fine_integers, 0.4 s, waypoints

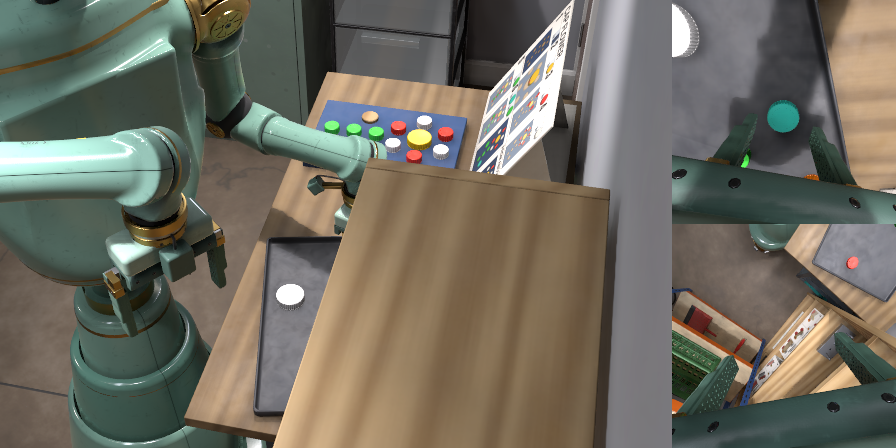R 482 -93 478, 0 0 -100, 0 100 0, 110. L 225 385 52, 0 -1 -100, -36 93 -1, 60. Base. Camera 1225 -389 1348, -58 42 -70, 61 79 -3
48183,-9296,47788,-15,-31410,-41,11000,22486,38537,5208,5679,-30880,119,5994,0,0,0

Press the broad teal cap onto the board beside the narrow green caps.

48162,-9281,47796,-15,-31409,-39,11000,22444,38436,2147,5665,-30908,129,5994,-3,4,3
